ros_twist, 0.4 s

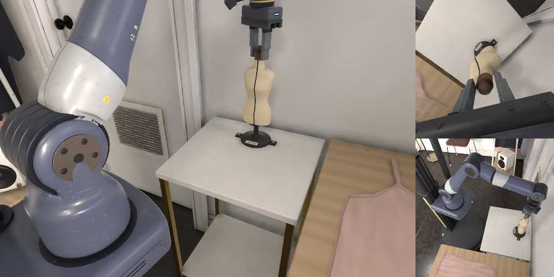R 632 11 285, 0 0 -100, 34 94 0, 36. Base. Camera -46 -388 507, 63 57 -54, 64 -76 -5

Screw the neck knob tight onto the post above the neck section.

twist: {linear: {x: 0.001, y: 0.001, z: -0.002}, angular: {x: 0.00, y: 0.00, z: 1.94}}
gripper: {position: 0.036}
cmd_vel: {linear: {x: 0.000, y: 0.000}, angular: {z: 0.000}}
